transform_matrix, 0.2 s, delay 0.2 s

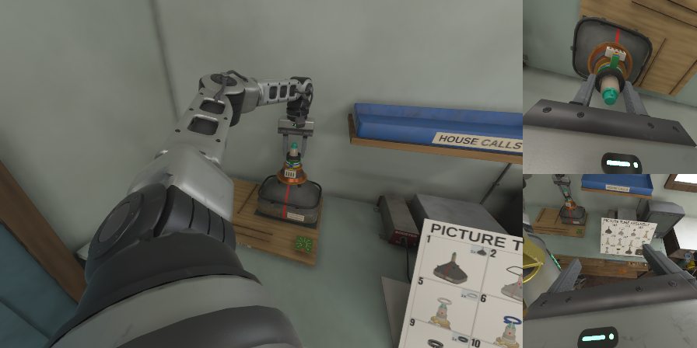R 210 -180 590, 57 61 -55, 81 -52 26, 110. L 433 607 259, 1 1 -100, -76 65 -1, 49. Base. Head 66 31. Camera 75 81 547, 35 78 -51, 91 -41 0
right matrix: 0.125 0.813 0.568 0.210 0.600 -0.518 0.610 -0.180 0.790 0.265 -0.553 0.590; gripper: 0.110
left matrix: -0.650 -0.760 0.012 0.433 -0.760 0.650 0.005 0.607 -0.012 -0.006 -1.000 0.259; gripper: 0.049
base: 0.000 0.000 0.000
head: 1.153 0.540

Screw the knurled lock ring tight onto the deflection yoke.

right matrix: 0.126 0.814 0.568 0.211 0.601 -0.518 0.609 -0.179 0.789 0.265 -0.554 0.590
left matrix: -0.666 -0.746 0.004 0.432 -0.746 0.666 0.009 0.607 -0.010 0.003 -1.000 0.258; gripper: 0.059
